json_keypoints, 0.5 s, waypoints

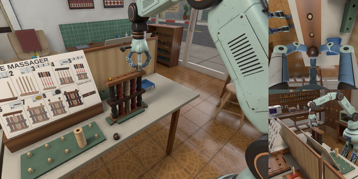R 550 -86 1080, 0 0 -100, 82 -58 0, 36, tips 0 -26 132, 23 13 133, -23 13 133. Base. Camera 31 322 1360, 69 -50 -53, -59 -80 -2
{"arm": {"points": [550.9, -86.6, 1199.8, 527.4, -69.9, 1080.0, 573.5, -102.4, 1079.7], "thumb": [0.0, -26.1, 132.1], "index": [22.6, 13.4, 132.8], "middle": [-22.7, 12.9, 132.5]}, "base": [0.0, 0.0, 0.000]}

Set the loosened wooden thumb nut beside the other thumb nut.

{"arm": {"points": [550.9, -87.1, 1199.7, 549.3, -63.1, 1079.8, 551.2, -110.8, 1079.7], "thumb": [0.0, -22.6, 131.7], "index": [17.3, 10.2, 130.9], "middle": [-17.4, 10.1, 130.6]}, "base": [0.2, 0.0, 0.000]}
